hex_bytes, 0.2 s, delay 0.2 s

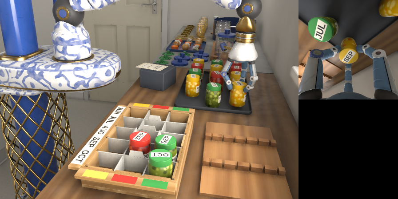R 301 344 930, 0 100 0, 100 0 3, 42, tips 0 -29 146, 26 15 146, -25 15 146. Base. Camera 427, 0 39 92, 100 0 0

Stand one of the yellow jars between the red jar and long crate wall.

77775366F800800800CDC800800800800800800800800800800800800
